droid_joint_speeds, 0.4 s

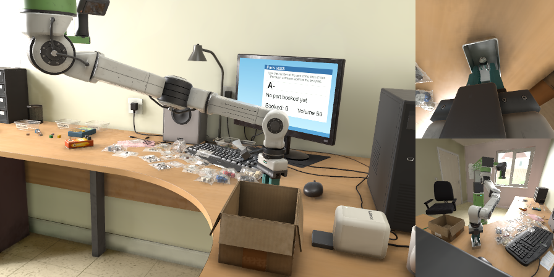R joints -2 72 85 42 -74 -80 -35, 912 -254 24, 0 0 -100, -9 -100 0, 24. Torso joints 363. Camera 241 -1115 448, 45 86 -23, 89 -45 4

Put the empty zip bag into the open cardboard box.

[-0.15, 0.18, 0.07, 0.30, -0.13, -0.15, -0.16, 0.74, -0.002]
